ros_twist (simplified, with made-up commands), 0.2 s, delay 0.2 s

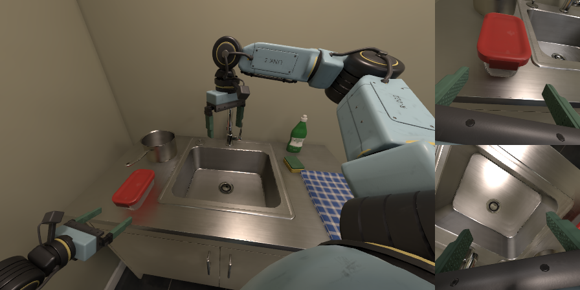R 415 -336 463, 0 0 -100, 0 100 0, 110. L 505 57 231, 57 -70 -43, -79 -61 -3, 110. Camera 91 -54 682, 66 -51 -56, -61 -79 0

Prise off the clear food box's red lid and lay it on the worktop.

right_twist: {linear: {x: 0.000, y: 0.000, z: 0.000}, angular: {x: 0.00, y: 0.00, z: 0.00}}
right_gripper: {position: 0.110}
left_twist: {linear: {x: 0.001, y: 0.007, z: -0.010}, angular: {x: -0.08, y: -0.03, z: 0.12}}
left_gripper: {position: 0.110}
